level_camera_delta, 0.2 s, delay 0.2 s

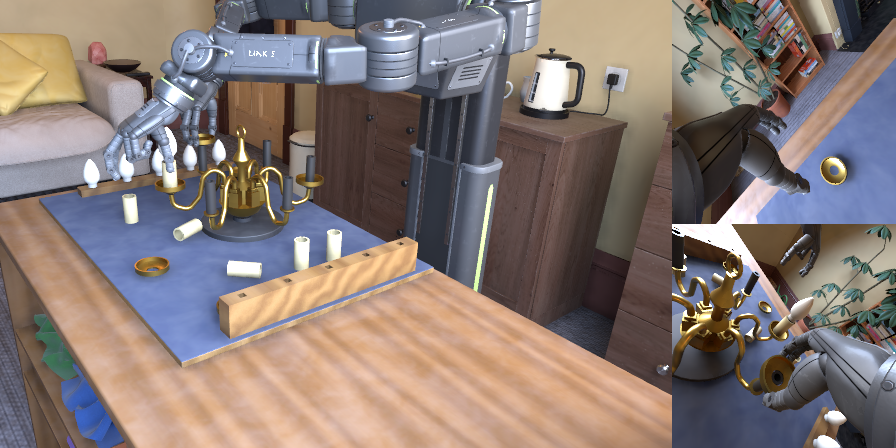R -267 353 1240, 2 100 -3, -42 -2 -91, 51, tips 12 8 105, 20 71 106, 5 71 105, -9 35 47, -18 34 43. L -298 322 927, 1 100 -1, 89 0 46, 73, tips 12 3 104, 20 -82 105, 5 -82 105, -8 -34 56, -18 -33 49. Base. Camera 521, 2 40 92, 100 -4 0

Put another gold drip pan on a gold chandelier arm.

R500505500500500500485t500512499i499497500m500492499r500499500l500500500 L500500500500500500501t500500500i500500500m500500500r500500500l500500500 B500500500
